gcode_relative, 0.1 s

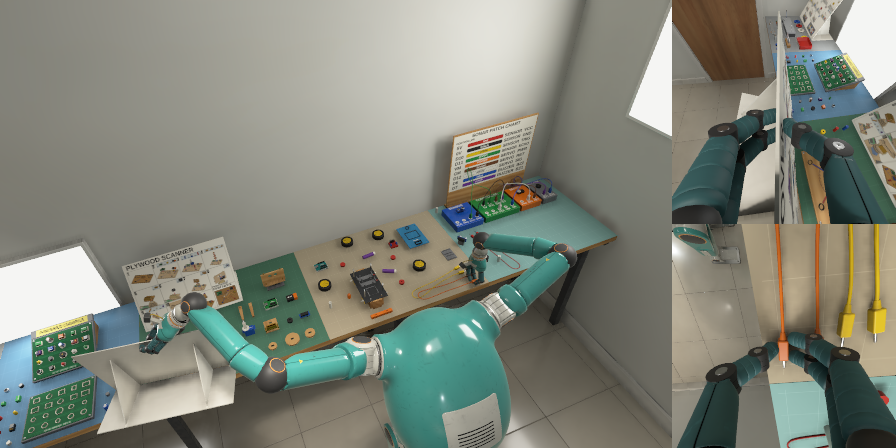R 391 -401 837, 1 0 -100, 100 -1 1, 9, tips 0 -14 146, 12 12 147, -12 12 147. L 287 850 1216, 15 77 -62, 98 -18 2, 0, tips 0 5 145, 12 -11 145, -12 -6 145. Base. Camera -637 463 2305, 73 -19 -66, -33 -94 -8

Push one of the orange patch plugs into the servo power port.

T1 G91 G1 X0.0 Y0.0 Z0.0 A0.0 B0.0 C0.0 S0.0
T1 M100 (thumb) 0.0 11.9 -6.8
T1 M100 (index) 0.0 -9.5 -3.7
T1 M100 (middle) 0.0 -9.5 -4.7
